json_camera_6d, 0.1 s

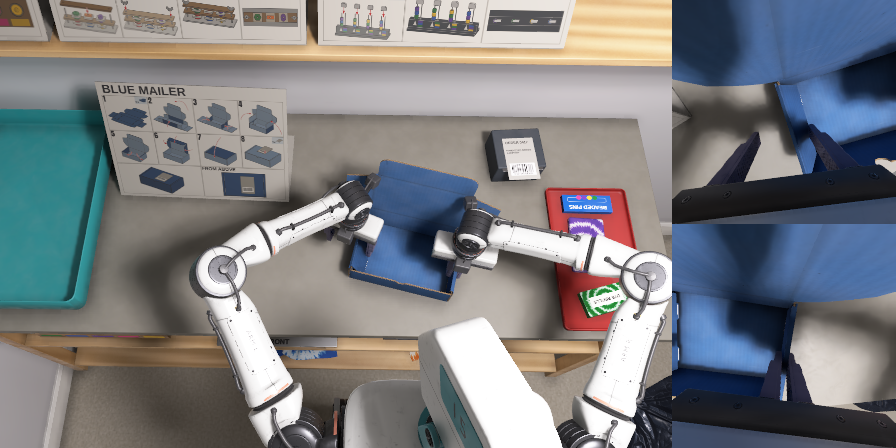R 272 109 1347, 3 39 92, 97 22 -12, 9. L 33 44 1372, 0 35 94, 92 37 -14, 88. Base. Camera 2127, 1 -39 -92
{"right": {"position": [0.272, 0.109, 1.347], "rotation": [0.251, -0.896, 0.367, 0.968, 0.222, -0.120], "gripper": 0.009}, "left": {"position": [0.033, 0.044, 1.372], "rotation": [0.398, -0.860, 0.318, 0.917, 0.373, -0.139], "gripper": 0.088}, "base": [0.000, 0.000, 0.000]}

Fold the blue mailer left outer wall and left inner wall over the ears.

{"right": {"position": [0.276, 0.116, 1.362], "rotation": [0.251, -0.893, 0.374, 0.966, 0.206, -0.156], "gripper": 0.006}, "left": {"position": [0.037, 0.030, 1.359], "rotation": [0.610, -0.768, 0.196, 0.792, 0.589, -0.158], "gripper": 0.088}, "base": [0.000, 0.000, 0.000]}
